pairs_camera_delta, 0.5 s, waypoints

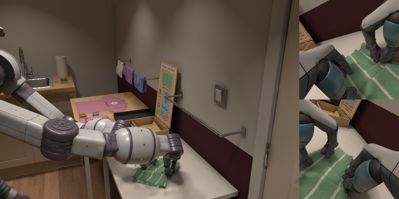R 92 350 1240, -11 91 40, 36 -34 87, 0, tips 23 48 153, 33 63 155, 6 64 153. L -6 333 1303, 15 96 23, -71 26 -65, 37, tips 22 -30 152, 30 -87 155, 6 -88 153. Base. Camera 1543, -1 -95 -31

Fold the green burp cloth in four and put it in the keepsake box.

R: position x=+1 y=+4 z=+1 rotation rx=+0.0 ry=+0.0 rz=+0.1 grip=+1 thumb thumb_x=+2 thumb_y=+28 thumb_z=-12 index index_x=-4 index_y=-19 index_z=-9 middle middle_x=+0 middle_y=-7 middle_z=-3 | L: position x=+0 y=+3 z=+2 rotation rx=+0.0 ry=+0.0 rz=+0.1 grip=-20 thumb thumb_x=+1 thumb_y=-14 thumb_z=-2 index index_x=+0 index_y=+10 index_z=-2 middle middle_x=+0 middle_y=+2 middle_z=+0
